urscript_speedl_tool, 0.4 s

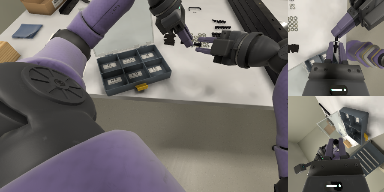R 153 238 309, -53 43 73, -10 82 -56, 14. L 115 229 320, 63 76 -11, -17 0 -98, 13. Camera 403, 0 85 53, 100 0 0

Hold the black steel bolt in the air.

speedl(in_tool([0.000, 0.000, 0.000, 0.00, 0.00, 0.00]), a=5) # right
rq_move(255) # right
speedl(in_tool([0.000, 0.000, 0.001, 0.00, 0.01, 0.00]), a=5) # left
rq_move(164) # left
